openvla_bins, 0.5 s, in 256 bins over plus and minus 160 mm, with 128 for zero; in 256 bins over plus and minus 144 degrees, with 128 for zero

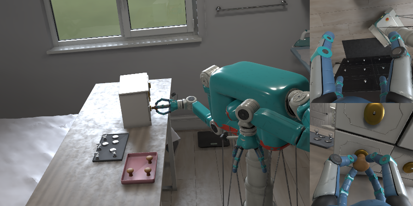R 14 27 2335, -99 12 -1, 0 10 99, 27, tips 0 -21 122, 20 0 122, 0 20 122, -21 0 122. L 351 221 1411, 12 91 40, -57 -27 77, 126, tips 0 73 123, 73 0 123, 0 -73 123, -73 0 123. Base. Camera 1065, -11 -91 -41

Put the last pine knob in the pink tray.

129 128 128 184 122 129 26 128 128 128 128 128 128 128 128 128 128 128 128 128 128 128 128 128 128 255 128 128 128 128 128 128 128 128 128 128 128 128 128 128 128
